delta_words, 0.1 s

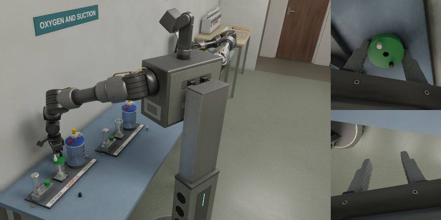R 196 768 1788, 0 100 0, 0 0 100, 52. L -557 1036 1356, 0 100 0, -58 0 82, 58. Base. Camera 1052, 3 46 89, 100 -6 0

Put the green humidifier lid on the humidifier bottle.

R right 0 L up 8 tipaway 0 close 9 B500500500
